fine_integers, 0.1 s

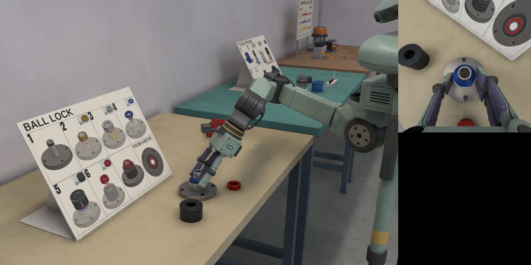R 506 444 907, 30 48 -83, 85 -53 0, 48. Base. Camera -257 1260 1423, 65 -69 -32, -73 -69 0
50615,44409,90742,-24129,-13327,-7466,4787,0,0,0

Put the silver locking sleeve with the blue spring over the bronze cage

50629,44403,90457,-24135,-13332,-7428,3963,-1,0,1
